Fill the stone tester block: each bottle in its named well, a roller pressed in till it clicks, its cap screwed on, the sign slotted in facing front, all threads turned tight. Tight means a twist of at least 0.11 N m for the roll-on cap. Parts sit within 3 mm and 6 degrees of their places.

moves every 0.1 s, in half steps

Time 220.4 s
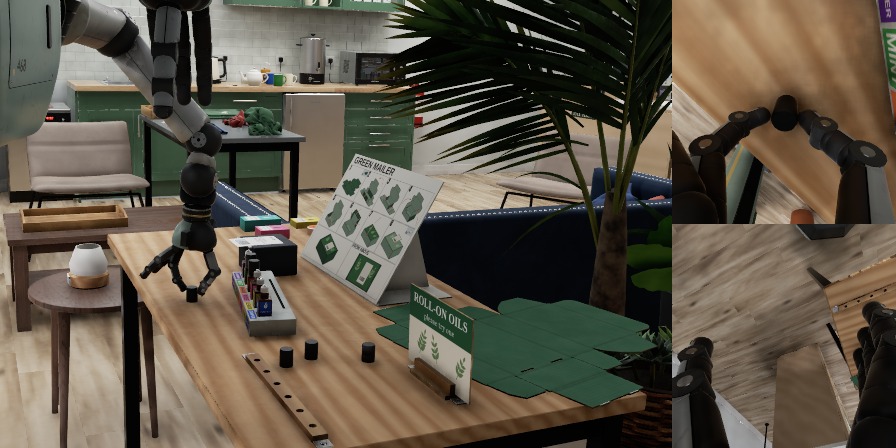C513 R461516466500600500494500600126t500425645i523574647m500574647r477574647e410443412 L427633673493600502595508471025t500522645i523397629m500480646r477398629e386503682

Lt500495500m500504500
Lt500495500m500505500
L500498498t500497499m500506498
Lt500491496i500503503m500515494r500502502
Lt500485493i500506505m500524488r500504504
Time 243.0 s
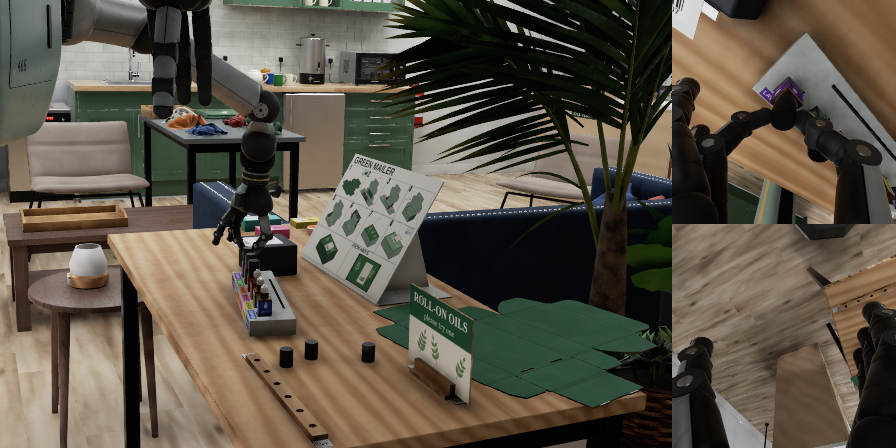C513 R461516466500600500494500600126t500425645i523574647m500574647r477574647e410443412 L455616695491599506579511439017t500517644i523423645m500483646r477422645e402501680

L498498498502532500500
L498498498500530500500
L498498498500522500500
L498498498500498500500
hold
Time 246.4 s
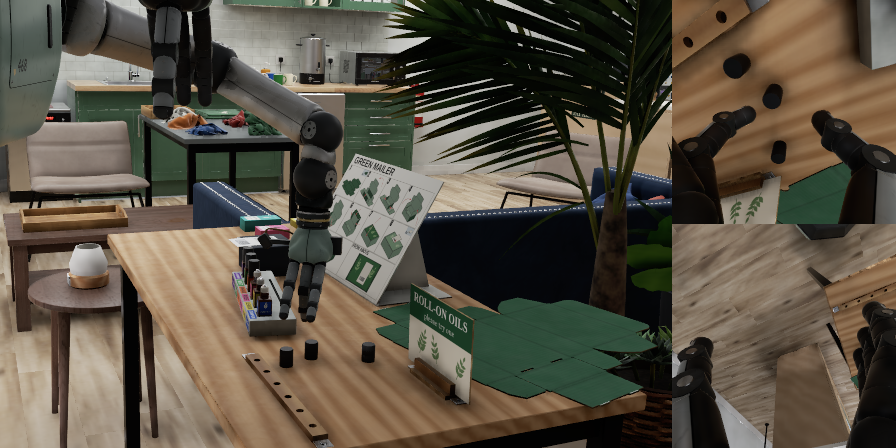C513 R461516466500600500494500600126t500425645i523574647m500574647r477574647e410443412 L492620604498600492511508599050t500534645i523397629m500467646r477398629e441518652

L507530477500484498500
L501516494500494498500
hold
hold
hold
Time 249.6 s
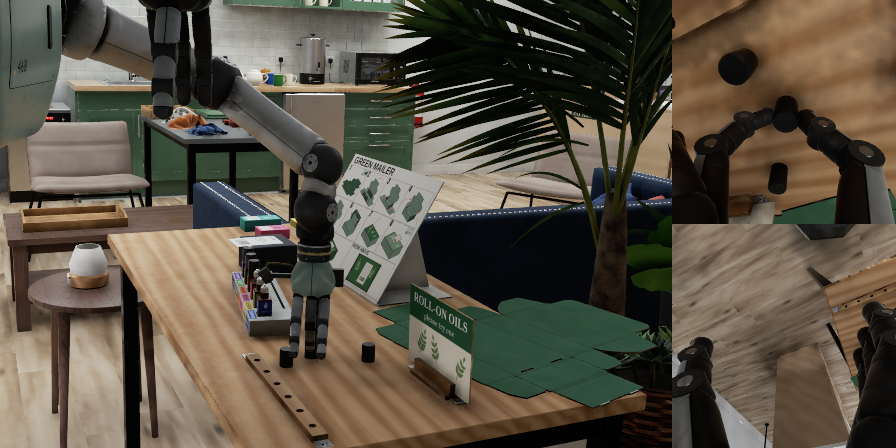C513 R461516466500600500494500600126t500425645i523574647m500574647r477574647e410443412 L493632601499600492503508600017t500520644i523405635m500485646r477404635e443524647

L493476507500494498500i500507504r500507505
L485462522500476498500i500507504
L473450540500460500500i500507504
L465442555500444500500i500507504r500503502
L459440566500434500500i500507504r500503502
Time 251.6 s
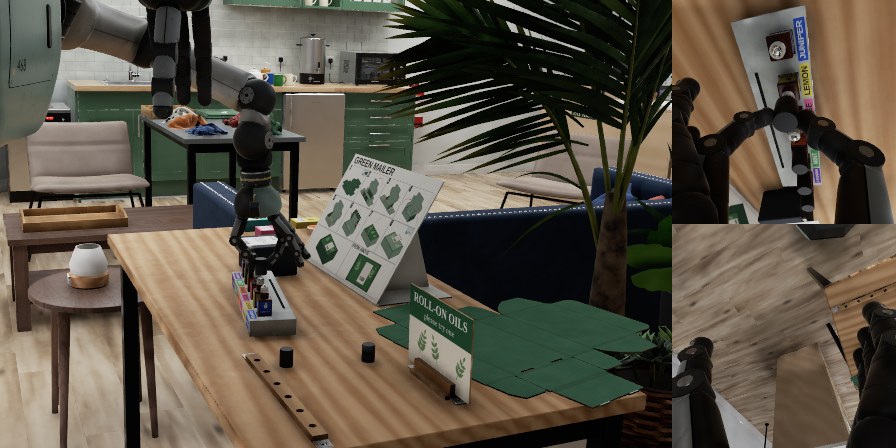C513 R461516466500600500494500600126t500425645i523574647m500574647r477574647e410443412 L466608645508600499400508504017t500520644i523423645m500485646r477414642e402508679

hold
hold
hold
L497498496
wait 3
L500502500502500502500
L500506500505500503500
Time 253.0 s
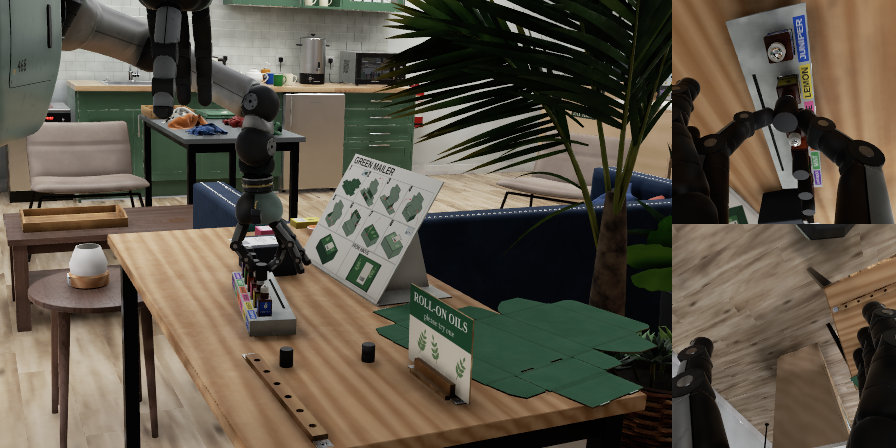C513 R461516466500600500494500600126t500425645i523574647m500574647r477574647e410443412 L467611645506600501400506504017t500520644i523423645m500485646r477414642e404509678

L498508500
L498508498
L498508498502500500500
L498508500
L498510500
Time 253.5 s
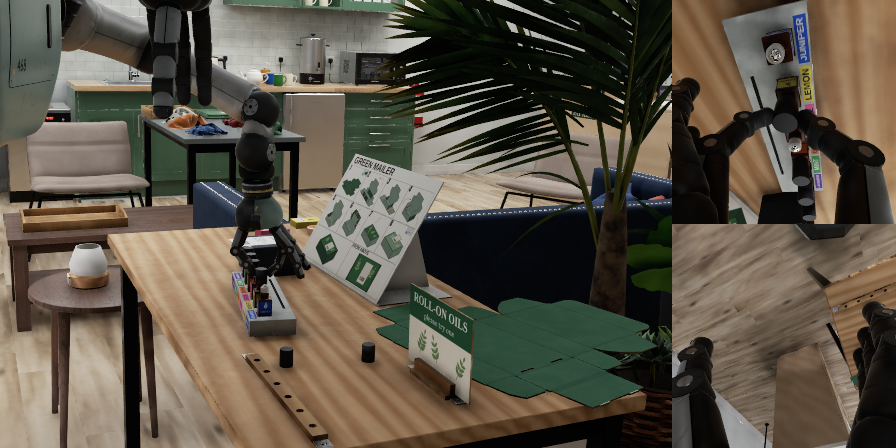C513 R461516466500600500494500600126t500425645i523574647m500574647r477574647e410443412 L467613645506600502400506504017t500520644i523423645m500485646r477414642e405510677

L498498500
L498496498
hold
hold
hold
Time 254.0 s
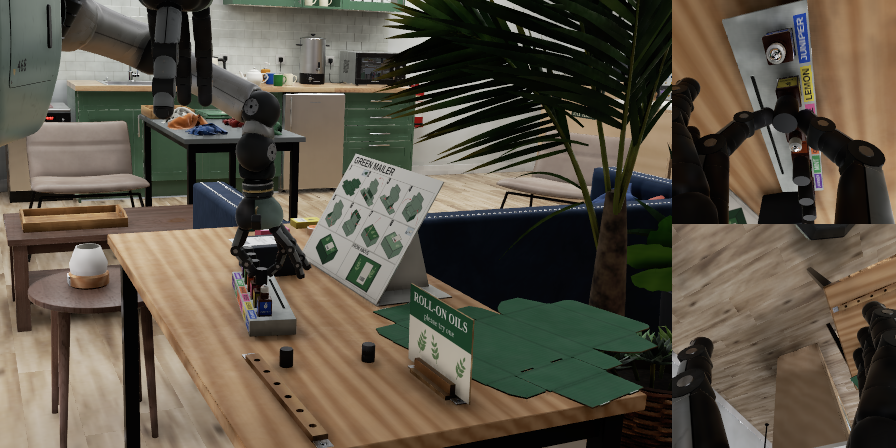C513 R461516466500600500494500600126t500425645i523574647m500574647r477574647e410443412 L467613645506600502400506504017t500520644i523423645m500485646r477414642e405511677

hold
L496500499500502500500
L494502501498510498500
L490504503494522497500
L492506503495532497500
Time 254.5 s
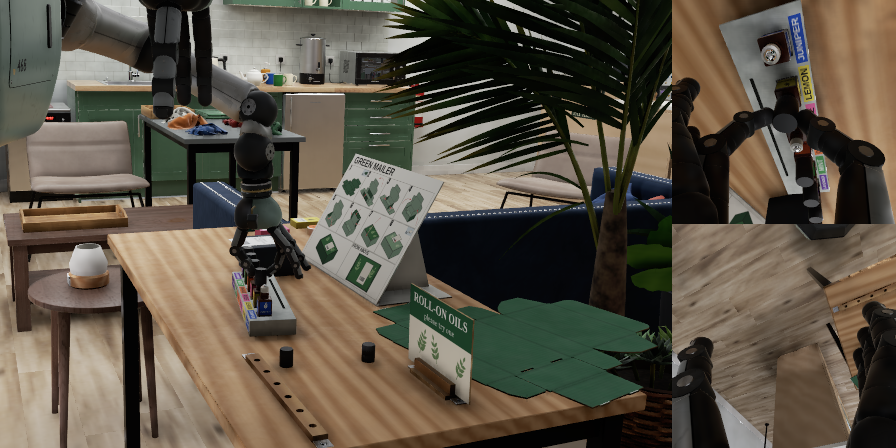C513 R461516466500600500494500600126t500425645i523574647m500574647r477574647e410443412 L466614645507600499401507512017t500520644i523423645m500485646r477414642e403510678

L496504501498538498500
L498502500500544500500
L498502500500554500500
L498502500500578500500
L498502502500600500500
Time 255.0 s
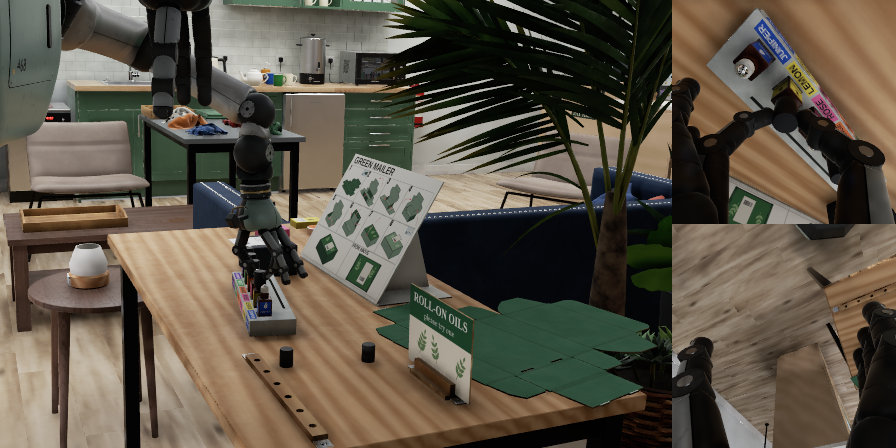C513 R461516466500600500494500600126t500425645i523574647m500574647r477574647e410443412 L466614645507600495415508552017t500520644i523423645m500485646r477414642e402509678

L498502502502610500500
L498502500502614500500e525498493
L500502500500614502500
L500500500500614502500
L500502500502612500500
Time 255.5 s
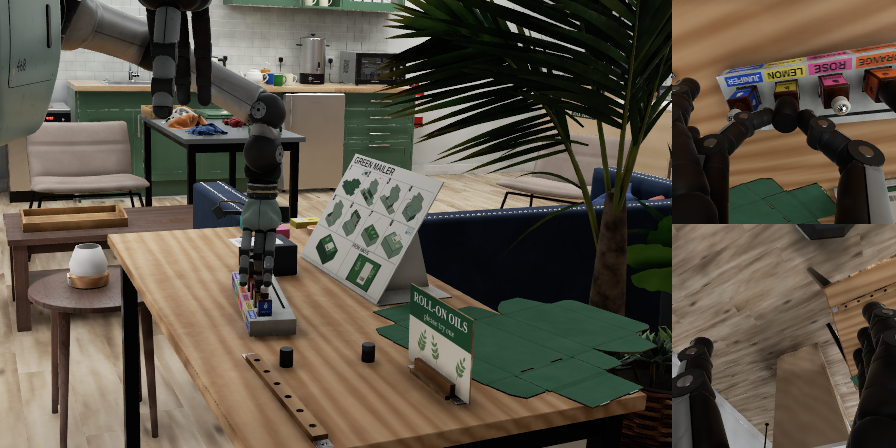C513 R461516466500600500494500600126t500425645i523574647m500574647r477574647e410443412 L466615645499600492512508599017t500520644i523423645m500485646r477414642e407509677

L500502500502614500500
L500500498500612500500
L498502498500612500500e527494490
L500502498502614500500
L500500498502614500500
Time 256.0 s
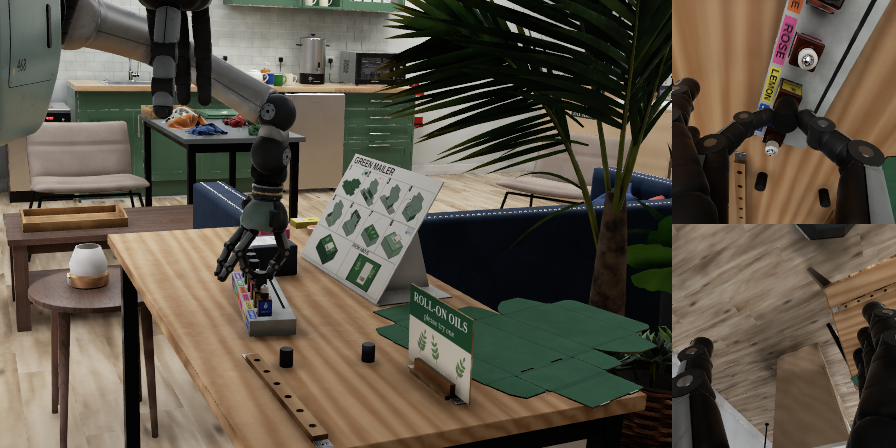C513 R461516466500600500494500600126t500425645i523574647m500574647r477574647e410443412 L466615645493600497593508535017t500520644i523423645m500485646r477414642e413508675

L497502496500612500500
L497502496500614500500
L497500496502614500500
L497502496502612500500e512490496
L497502496500612500500
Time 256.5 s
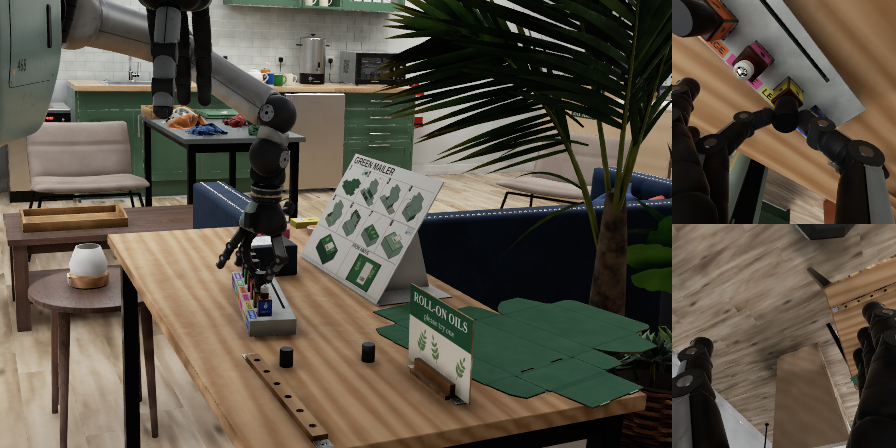C513 R461516466500600500494500600126t500425645i523574647m500574647r477574647e410443412 L466615645494600505576508435017t500520644i523423645m500485646r477414642e415507674

L495500497500614500500
L496502499500614500500
L496502499502608500500
L496500499502582500500
L494500499500550500500
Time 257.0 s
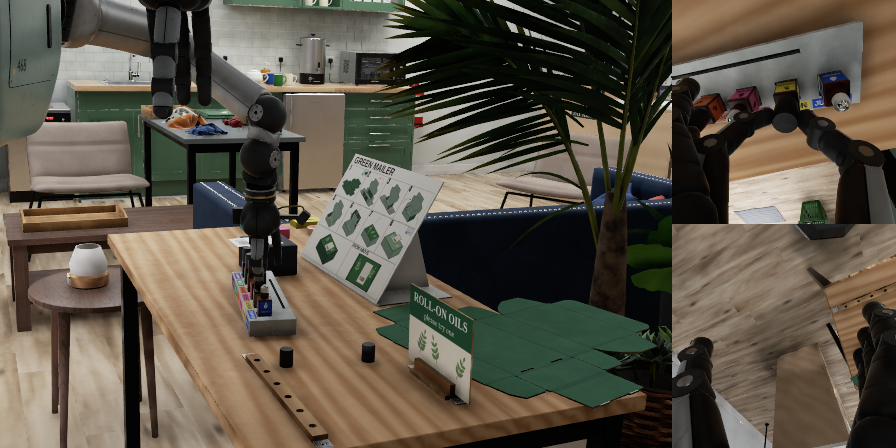C513 R461516466500600500494500600126t500425645i523574647m500574647r477574647e410443412 L466615645501600508494508401017t500520644i523423645m500485646r477414642e413505675

L496502499500524500500
hold
hold
L498498500500500500500
hold
hold
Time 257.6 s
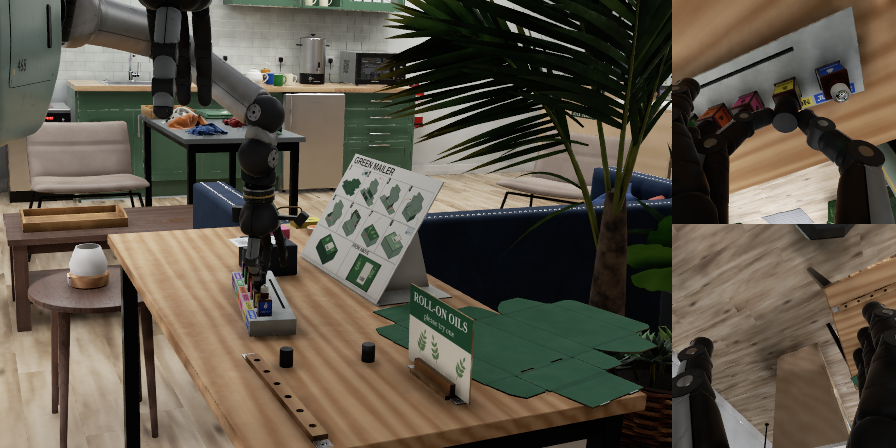C513 R461516466500600500494500600126t500425645i523574647m500574647r477574647e410443412 L466615645502600508477508403017t500520644i523423645m500485646r477414642e413505675

hold
L498500498t500486495m500520492
L496502499t500494498m500509497
Lt500501500m500501500
Lm500499500
L498500498498502500500t500501500
L498500498500500500500t500501500
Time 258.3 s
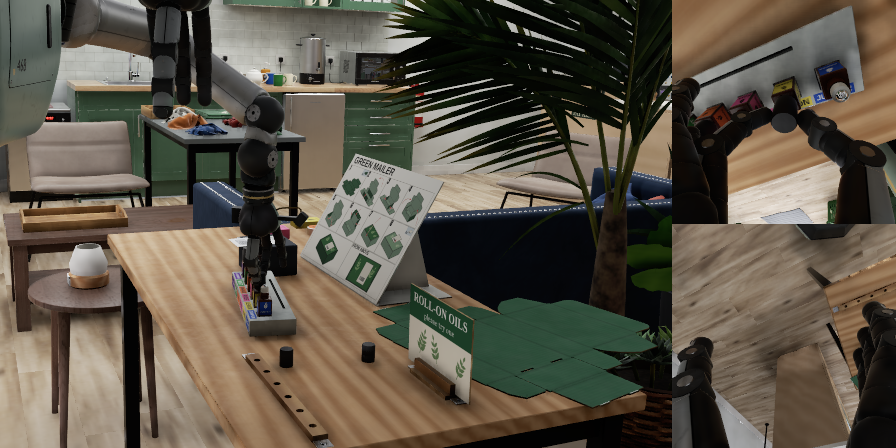C513 R461516466500600500494500600126t500425645i523574647m500574647r477574647e410443412 L466615645502600508477508403021t500521644i523423645m500482646r477414642e413505675

L498498500502484500500t500503500i500497499m500498499r500498499
L498496498504462499500t500504500m500497499
L500494498504428499500m500497500
L502496498502400500500t500501500
L502500500500388500500t500499500i500498499r500499499
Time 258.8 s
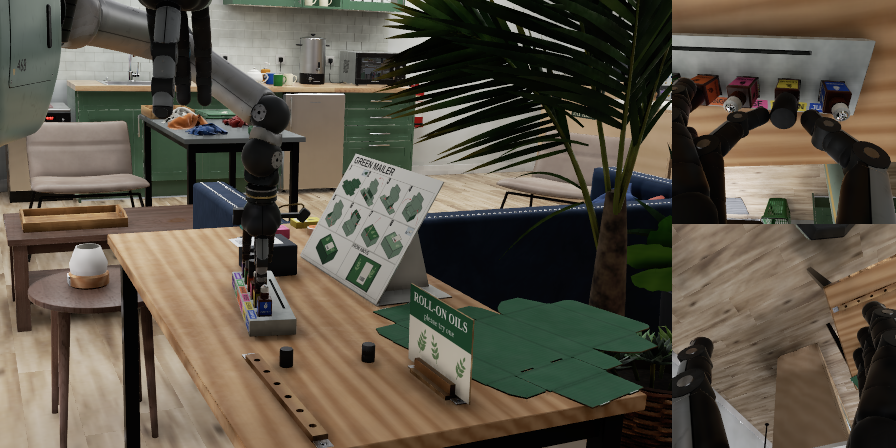C513 R461516466500600500494500600126t500425645i523574647m500574647r477574647e410443412 L466615645497599510527510404028t500525644i523420644m500479646r477412641e415507674

L500500500498384500500t500499500i500488493m500499500r500493495
L498498502500386500500i500484491m500498500r500491494e509504495
L498498502500386500500t500501500i500484490
L500498502500384500500i500489492r500490492
L498498502500386500500i500494495
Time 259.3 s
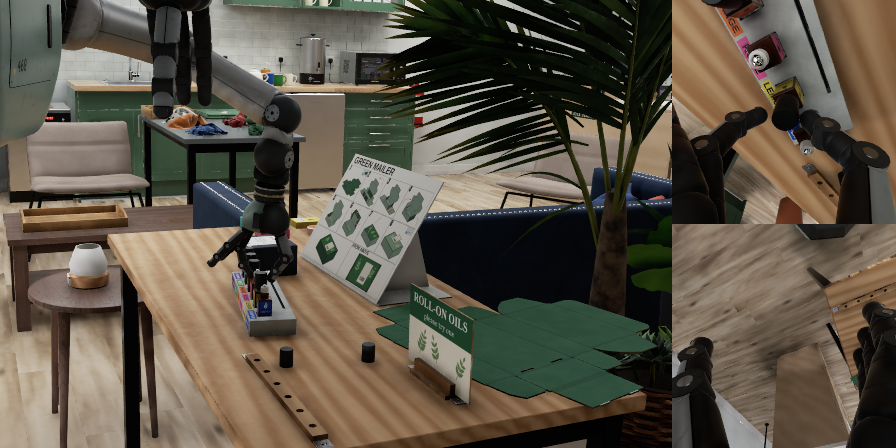C513 R461516466500600500494500600126t500425645i523574647m500574647r477574647e410443412 L466615645490599502598510481029t500524644i523402633m500477646r477403634e416509673

L498498502500384500500
L496498501500384500500i500496496r500498498
L496498501500386500500i500498498
L496498503500386498500i500498498r500499499e475496511
L496498501500386498500i500497497r500497497
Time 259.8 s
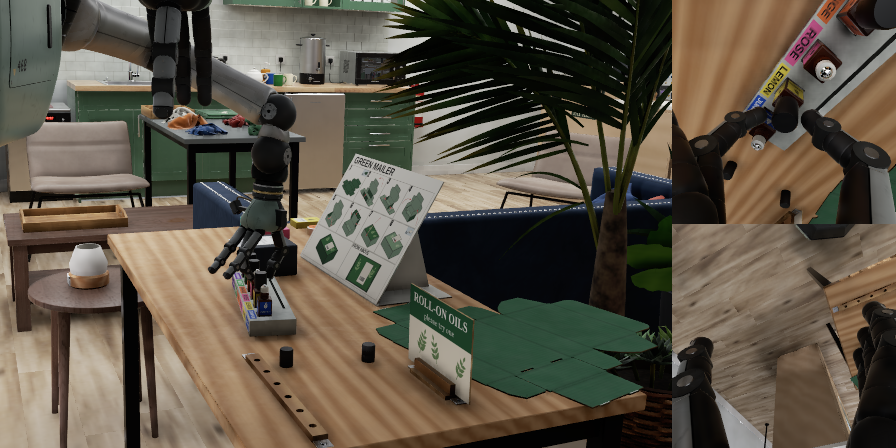C513 R461516466500600500494500600126t500425645i523574647m500574647r477574647e410443412 L466615645494599492561510579030t500525644i523400631m500477646r477400632e410510676

L498498500500386500500
L496498501500384500500
L496498499500384498500
L496498499500386498500
L496498499498386500500
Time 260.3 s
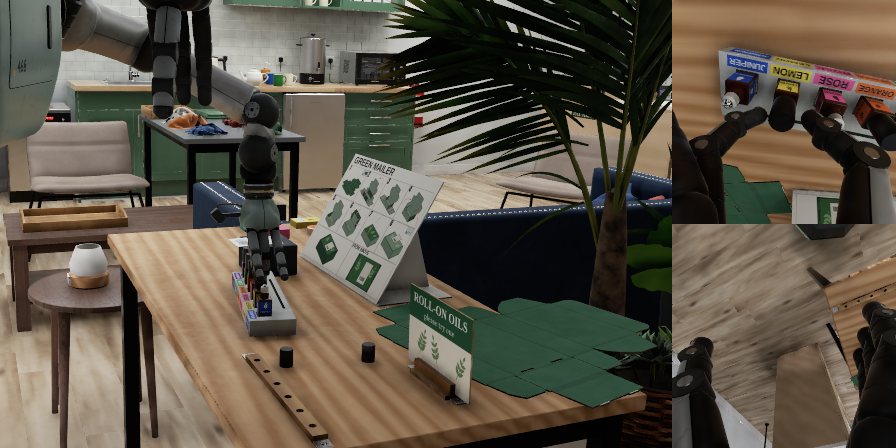C513 R461516466500600500494500600126t500425645i523574647m500574647r477574647e410443412 L466615645504600491468510594030t500525644i523400631m500477646r477400631e402510678

L496498499498386500500e490496503
L497498496500386500500
L499498496500386498500
L497498496500386498500
L498498498500386500500
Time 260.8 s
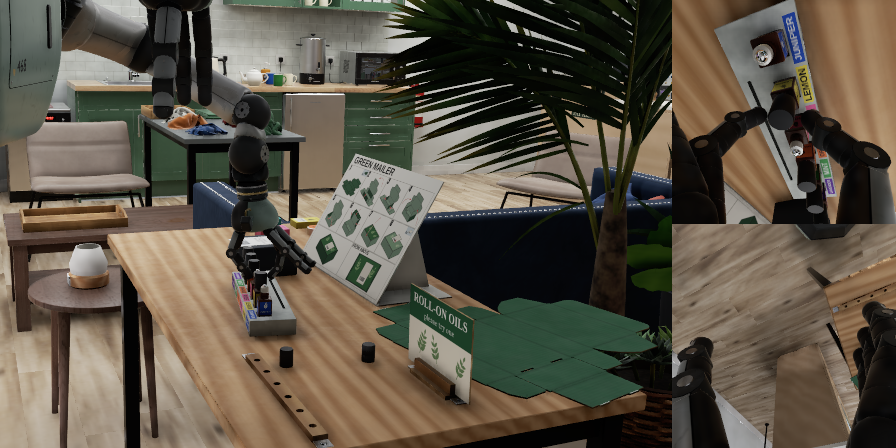C513 R461516466500600500494500600126t500425645i523574647m500574647r477574647e410443412 L466615645510599500401510504030t500525644i523400631m500477646r477400631e400510679

L497498496500388500500
L499500496500402500500
L500500498500426500500e519506493
L498498498500460500500
L498496500500486500500
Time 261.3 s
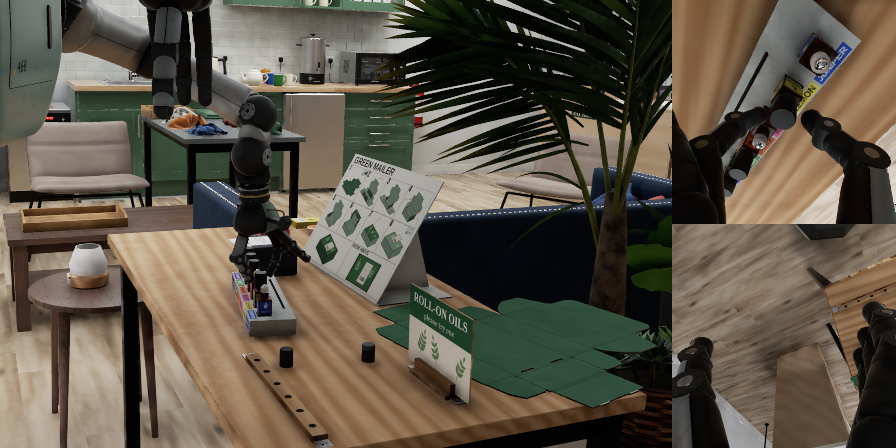C513 R461516466500600500494500600126t500425645i523574647m500574647r477574647e410443412 L466615645507600507426510433030t500525644i523400631m500477646r477400631e404513677

L498498498
hold
Lt500499500i500497498m500501500r500498498
Lt500496500m500504500
L500500498
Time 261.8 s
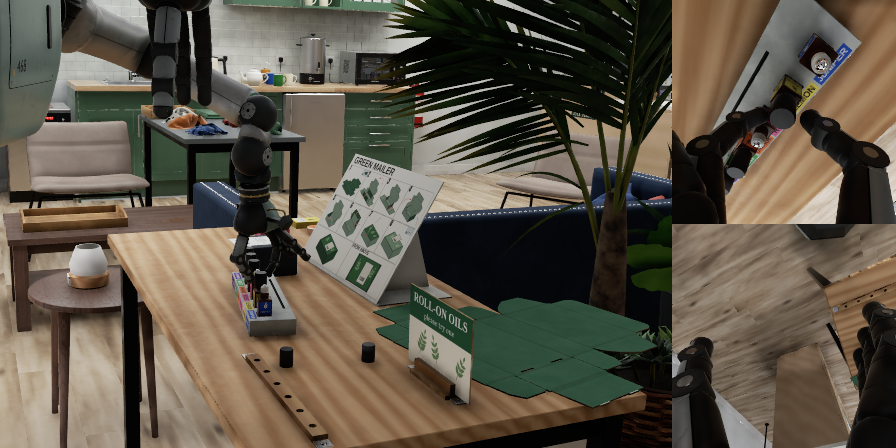C513 R461516466500600500494500600126t500425645i523574647m500574647r477574647e410443412 L466615645507600507427510432026t500523644i523398630m500479646r477400632e405513677

L500500498500502500500t500496501m500504501
L498498498500504498500t500496500m500504500
L498498500502516498500t500496500m500505500
L496498501502534498500t500499500m500502500
L496498501500566500500t500494498i500502502m500511496r500498499
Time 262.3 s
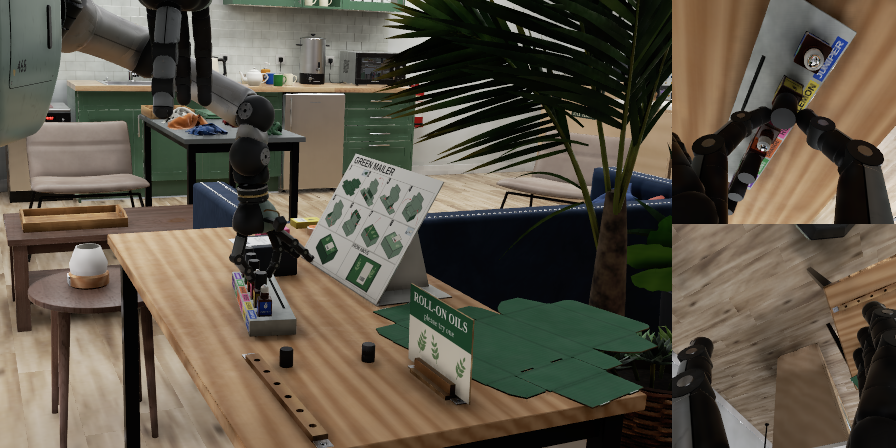C513 R461516466500600500494500600126t500425645i523574647m500574647r477574647e410443412 L466615645509599506415511449021t500520645i523397629m500482647r477400632e403512677

L498500500500596500500t500488495i500506505m500520491r500501501
L498500502500610500500t500483493m500525488r500505504
L498498502500612500500i500506505r500506505
L500498500500612500500i500506505r500506505
L500498500500612500500i500507505r500506505e508492499
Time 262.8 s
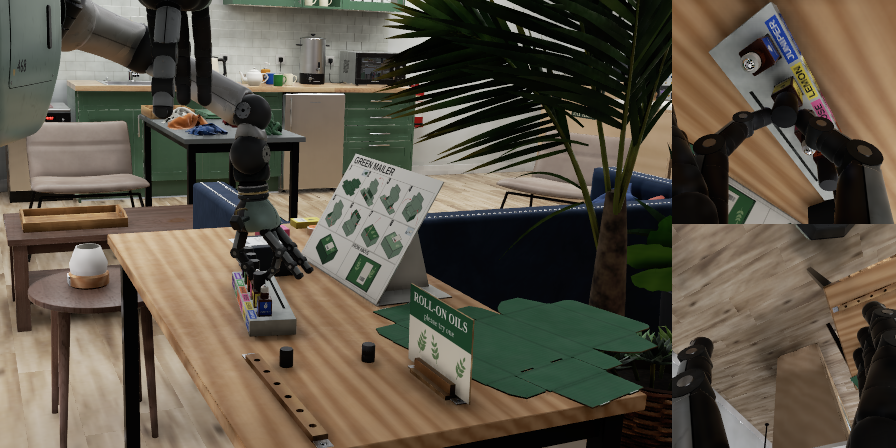C513 R461516466500600500494500600126t500425645i523574647m500574647r477574647e410443412 L466615645510599496408511538016t500518644i523404635m500484646r477405636e400510679

L498498502500612500500i500507505r500506504
L500498500500612500500i500506504
L500500500500612500500i500506504r500503502
L500500500500614500500r500504502
L500500500500614500500
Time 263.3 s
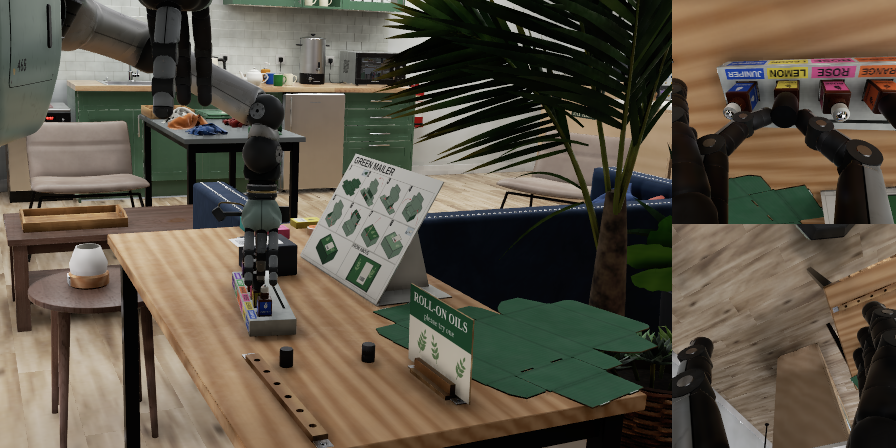C513 R461516466500600500494500600126t500425645i523574647m500574647r477574647e410443412 L466615645500599489500511599016t500518644i523414642m500484646r477413641e404510678

L500498498500612500500e533496489
L500500498500614500500m500523490r500504502
L499500496502612500500r500505502
L497500496502612500500
L500500498500612500500r500504502
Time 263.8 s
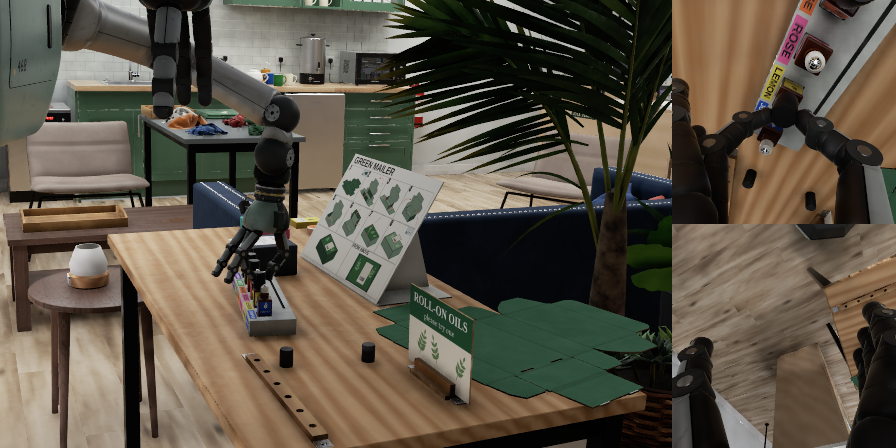C513 R461516466500600500494500600126t500425645i523574647m500574647r477574647e410443412 L466615645491599494583511555016t500518644i523415642m500484646r477419644e413510675

L499500496500610500500
L497500496500612500500e523490491
L497498496500612500500
L498498498502614500500
L496500499502612500500
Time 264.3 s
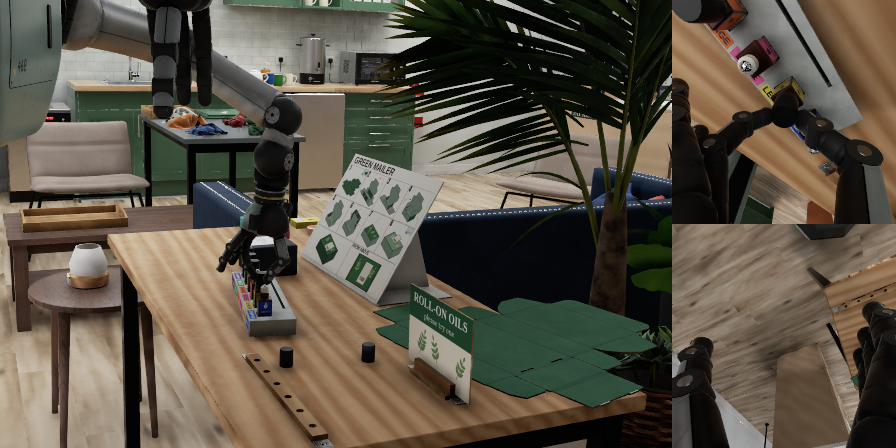C513 R461516466500600500494500600126t500425645i523574647m500574647r477574647e410443412 L466615645491599506583511445016t500518644i523415642m500484646r477421645e418508673

L498500498500610500500
L498498498500612500500
L496498499500612500500
L496498499500612500500e489486508
L496498499500600500500
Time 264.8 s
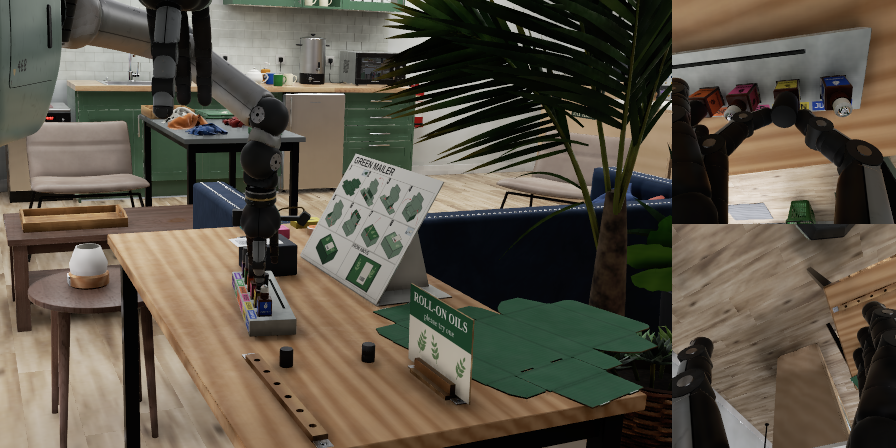C513 R461516466500600500494500600126t500425645i523574647m500574647r477574647e410443412 L466616645500599511502511401016t500518644i523415642m500484646r477421645e415506674

L498498498500560500500
L498498500500522500500
Lt500487495m500520492r500502500
Lt500492498m500512496r500502501
L498498498t500496499m500508498
Lt500498499m500503499r500499500
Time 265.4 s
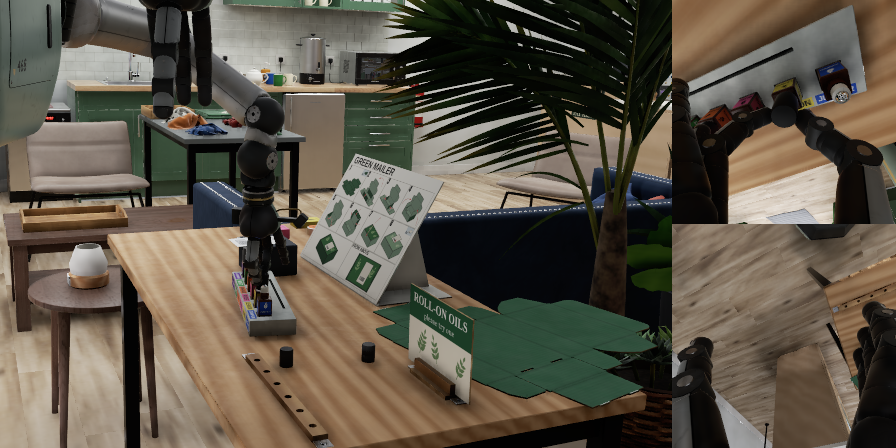C513 R461516466500600500494500600126t500425645i523574647m500574647r477574647e410443412 L466615645503599511475511404017t500518644i523415642m500483646r477423645e414505675

Lt500500499m500501500
Lm500500499
L498500500500502500500t500501500
Lm500500499
L498498498500498500500t500503500m500498500
L498498498500484500500t500504500m500497500
